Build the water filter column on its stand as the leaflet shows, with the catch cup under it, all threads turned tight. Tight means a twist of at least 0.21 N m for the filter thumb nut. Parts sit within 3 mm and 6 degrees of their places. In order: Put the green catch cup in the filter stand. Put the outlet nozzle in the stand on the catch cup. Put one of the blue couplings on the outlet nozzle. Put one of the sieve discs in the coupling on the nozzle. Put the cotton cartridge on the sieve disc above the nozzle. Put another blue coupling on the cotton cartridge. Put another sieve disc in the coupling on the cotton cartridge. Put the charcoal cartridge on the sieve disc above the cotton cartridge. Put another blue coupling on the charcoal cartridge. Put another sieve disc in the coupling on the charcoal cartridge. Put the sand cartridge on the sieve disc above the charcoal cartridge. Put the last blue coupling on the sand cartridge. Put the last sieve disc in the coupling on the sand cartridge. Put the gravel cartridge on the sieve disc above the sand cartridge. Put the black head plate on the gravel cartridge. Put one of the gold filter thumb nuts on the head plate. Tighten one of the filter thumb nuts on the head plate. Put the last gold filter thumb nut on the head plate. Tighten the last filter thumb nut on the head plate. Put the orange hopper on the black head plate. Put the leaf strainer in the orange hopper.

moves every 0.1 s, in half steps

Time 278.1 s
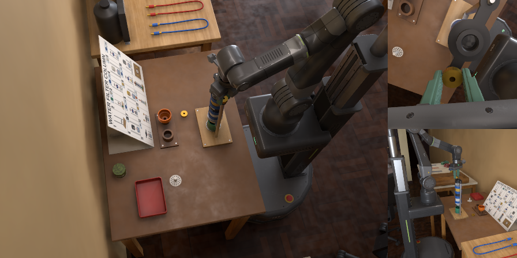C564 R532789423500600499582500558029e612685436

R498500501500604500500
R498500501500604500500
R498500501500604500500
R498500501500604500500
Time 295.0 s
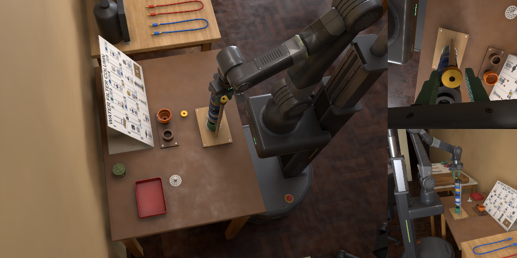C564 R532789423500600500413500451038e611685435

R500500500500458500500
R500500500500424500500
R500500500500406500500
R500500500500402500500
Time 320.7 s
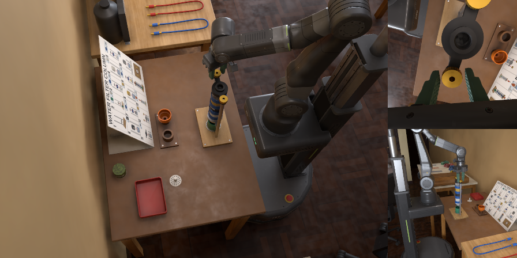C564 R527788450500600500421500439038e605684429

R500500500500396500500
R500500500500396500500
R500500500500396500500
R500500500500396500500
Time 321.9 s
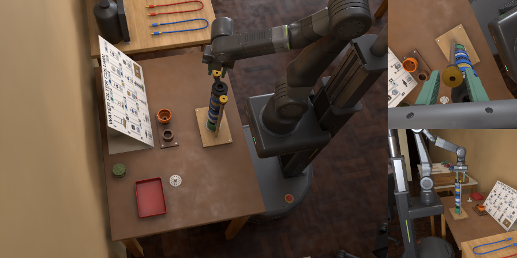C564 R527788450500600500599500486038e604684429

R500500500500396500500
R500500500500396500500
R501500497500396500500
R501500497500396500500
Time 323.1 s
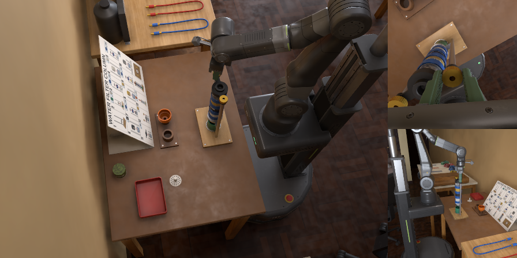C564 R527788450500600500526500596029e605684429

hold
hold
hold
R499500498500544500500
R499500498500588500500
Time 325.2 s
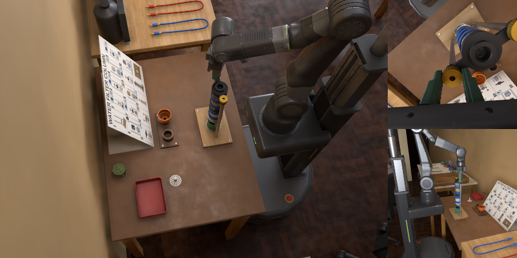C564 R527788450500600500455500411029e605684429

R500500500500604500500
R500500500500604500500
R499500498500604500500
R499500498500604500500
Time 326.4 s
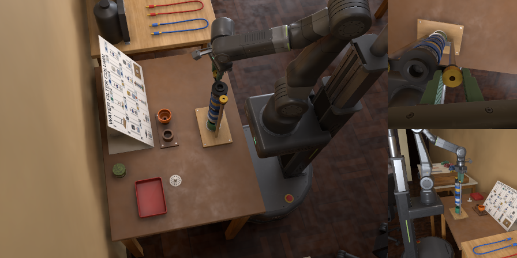C564 R527788450500600500468500595029e604684429

R499500498500560500509
R499500498500522500500
R500500500
R500500500500492500500
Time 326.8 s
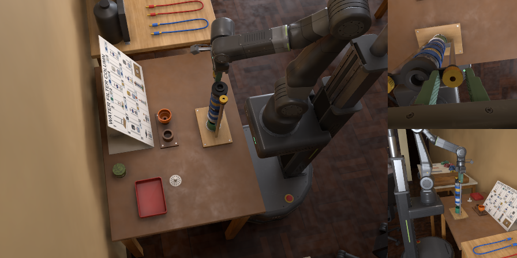C564 R527788450500600500485500599039e604684429

R500500500500456500500
R500500500500418500500
R500500500500400500500
R500500500500396500500
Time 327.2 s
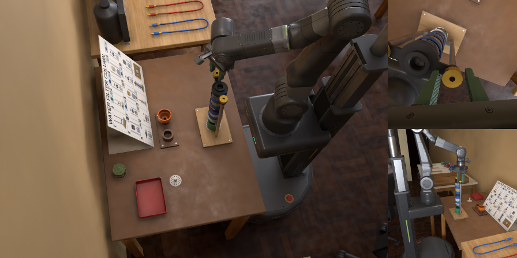C564 R527789450500600500431500573038e604684429

R500500500500396500500
R500500500500396500500
R500500500500396500500
R502500499499396498500
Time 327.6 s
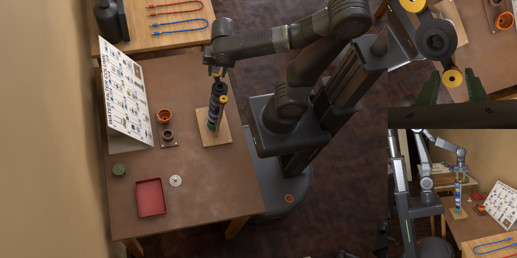C564 R527789450500600500400500503038e604684429

R502500499499398498500
R499500498500398500500
R499500498500396500500
R500498500500396500500
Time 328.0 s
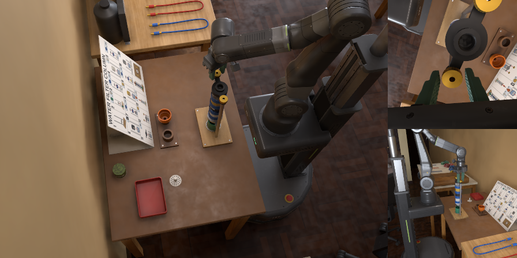C564 R527789450500600500427500432038e604684429

R500498500500396500500
R500500500500396500500
R500500500500396500500
R500500500500396500500
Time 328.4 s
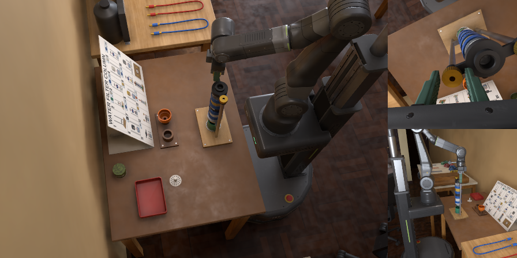C564 R527788450500600500496500400038e604684429

R500500500500396500500
R500500500500396500500
R499500498500396500500
R499500498500398500500
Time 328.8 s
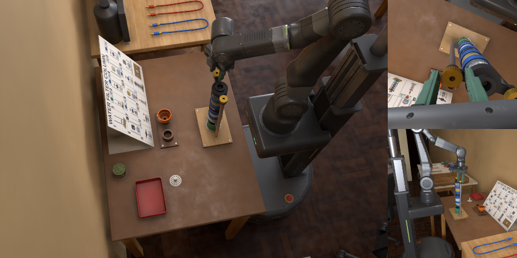C564 R527789450500600500568500427038e604684429

R500500500500398500500
R500500500500396500500
R500500500500396500500
R500500500500396500500
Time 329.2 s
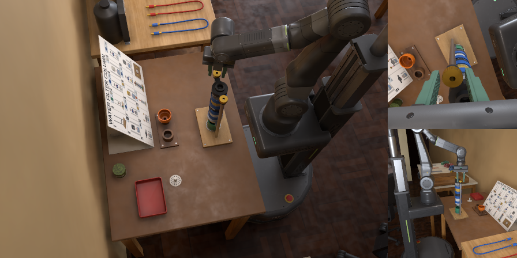C564 R527789450500600500600500495038e604684429

R500500500500396500500
R500498500500396500500
R500498500500396500500
R502500499501396502500
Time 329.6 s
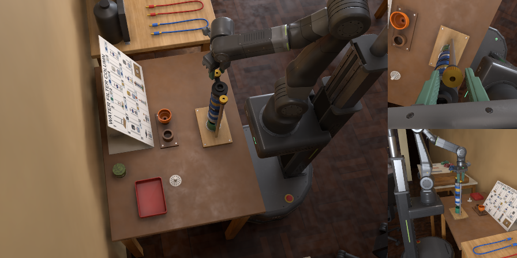C564 R527788450501600500574500567038e604684429

R502500499501396502500
R499500498500404500500
R497500499500440500500
hold
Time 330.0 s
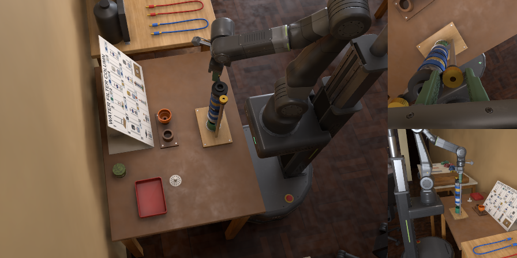C564 R527789450500600500527500596038e604684429

R502500499500498500500
R502500499500500500482
hold
hold
hold
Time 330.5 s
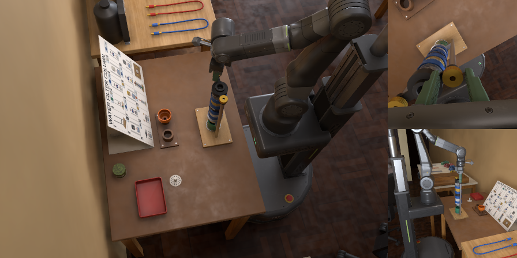C564 R527789450500600500527500596032e604684429

hold
hold
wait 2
R500500500500544500500
R500500500500588500500
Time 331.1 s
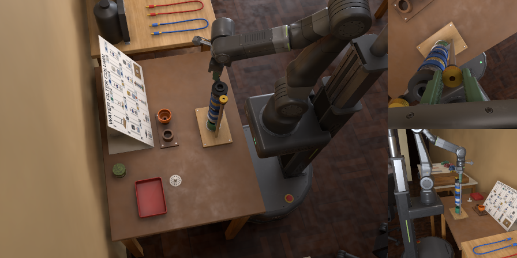C564 R527789450500600500539500592029e604684429

R500500500500602500500
R500500500500602500500
R500500500500604500500
R500500500500604500500
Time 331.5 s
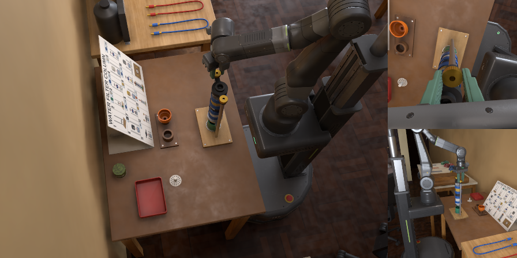C564 R527789450500600500592500539029e604684429

R500500500500604500500
R500500500500604500500
R500500500500604500500
R500500500500604500500
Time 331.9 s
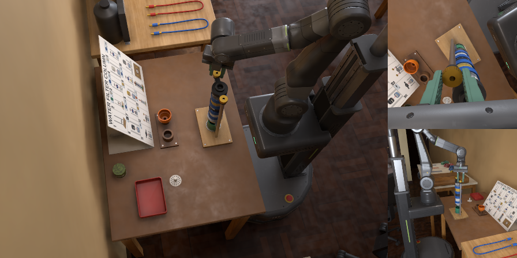C564 R527789450500600500593500463029e604684429

R500500500500604500500
R500500500500604500500
R500500500500604500500
R500500500500604500500
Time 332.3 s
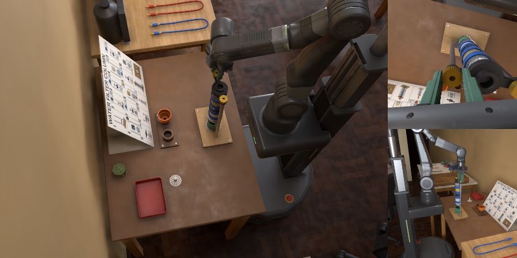C564 R527789450500600500539500408029e604684429

R500500500500604500500
R500500500500604500500
R502500499500604500500
R502500499500602500500
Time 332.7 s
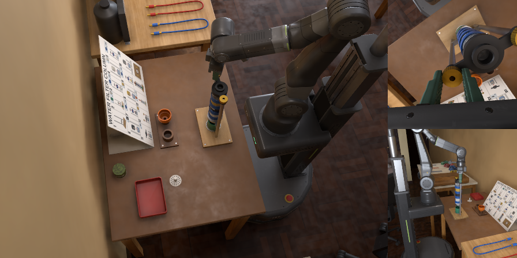C564 R527789450500600500463500407029e604684429

R502500499500602500500
R502500499500604500500
R501500497500604500500
R501500497500604500500
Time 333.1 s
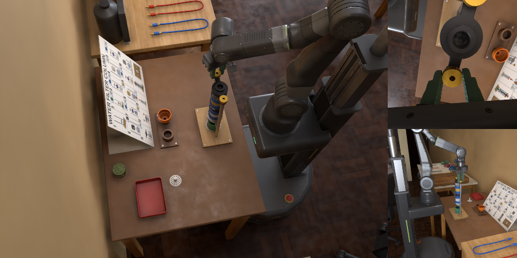C564 R527789450500600500408500460029e604684429

R499500498500604500500
R499500498500604500500
R499500498500604500500
R499500498500604500500
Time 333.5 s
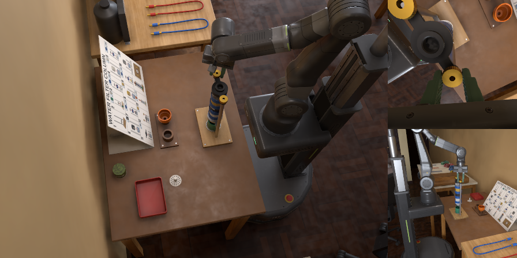C564 R527789450500600500407500536029e604684429

R499500498500604500500
R499500498500604500500
R499500498500604500500
R499500498500596500510
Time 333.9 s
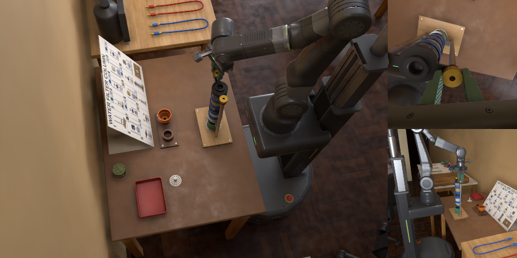C564 R527789450500600500459500591029e604684429

R499500498500560500509
R499500498500522500500
hold
R500500500500492500500
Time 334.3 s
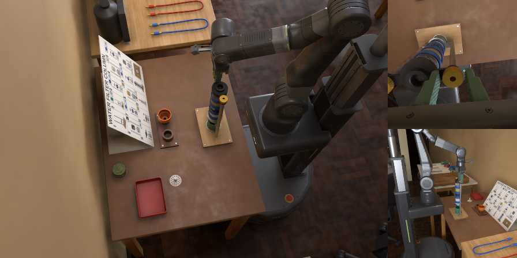C564 R527789450500600500485500599038e604684429

R500500500500456500500
R500500500500418500500
R500498500500400500500
R500498500500396500500
